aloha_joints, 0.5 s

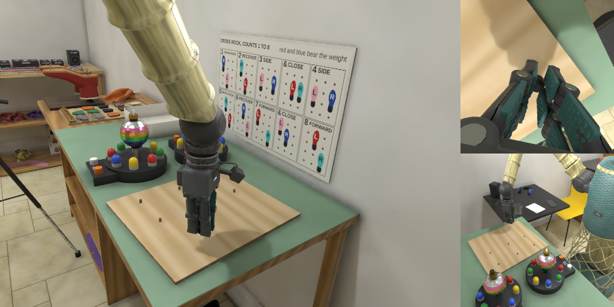R joints 157 39 -5 122 -56 -42 85, 578 -442 895, 1 0 -100, -87 -49 -1, 12. Torso joints 567. Camera 214 -872 1305, 66 64 -39, 71 -70 5
[2.745, 0.686, -0.085, 2.124, -0.972, -0.726, 1.491, 0.11, 0.567]

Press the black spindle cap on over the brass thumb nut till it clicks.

[2.719, 0.564, 0.106, 2.131, -0.851, -0.776, 1.597, 0.00, 0.567]
